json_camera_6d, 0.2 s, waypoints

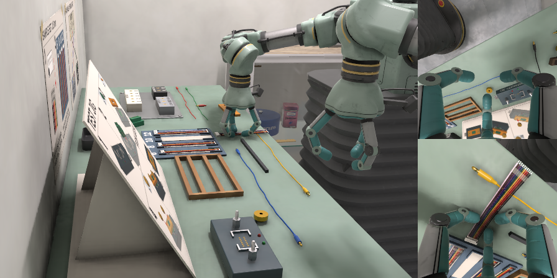R 81 -12 1329, -3 93 36, 24 36 -90, 28, tips 0 -23 134, 18 12 134, -17 12 134. L 243 40 800, -4 94 35, 27 34 -90, 49, tips 0 32 133, 28 -16 133, -28 -17 134. Base. Camera 446, 3 -94 -35
{"right": {"position": [0.081, -0.012, 1.329], "rotation": [0.970, -0.056, 0.238, 0.242, 0.360, -0.901], "gripper": 0.028, "thumb": [0.000, -0.023, 0.134], "index": [0.018, 0.012, 0.134], "middle": [-0.017, 0.012, 0.134]}, "left": {"position": [0.243, 0.040, 0.800], "rotation": [0.962, -0.061, 0.265, 0.270, 0.344, -0.899], "gripper": 0.049, "thumb": [0.000, 0.032, 0.133], "index": [0.028, -0.016, 0.133], "middle": [-0.028, -0.017, 0.134]}, "base": [0.000, 0.000, 0.000]}

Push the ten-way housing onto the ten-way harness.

{"right": {"position": [0.081, -0.009, 1.330], "rotation": [0.970, -0.060, 0.237, 0.242, 0.362, -0.900], "gripper": 0.025, "thumb": [0.000, -0.022, 0.130], "index": [0.017, 0.010, 0.130], "middle": [-0.018, 0.010, 0.130]}, "left": {"position": [0.242, 0.040, 0.800], "rotation": [0.962, -0.061, 0.265, 0.270, 0.343, -0.900], "gripper": 0.049, "thumb": [0.000, 0.032, 0.133], "index": [0.029, -0.016, 0.133], "middle": [-0.028, -0.017, 0.134]}, "base": [0.000, 0.000, 0.000]}
